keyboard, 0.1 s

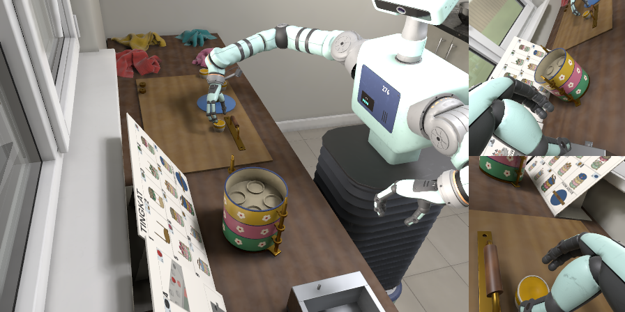R -15 723 1139, 30 94 -17, -49 0 -87, 53, tips 13 7 105, 18 73 105, 4 72 106. L 346 522 491, -7 100 4, 86 9 -50, 38, tips 13 -14 104, 18 -65 105, 4 -65 105. Base. Camera 796, 3 62 78, 100 -5 0

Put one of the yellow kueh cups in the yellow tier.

R> f9
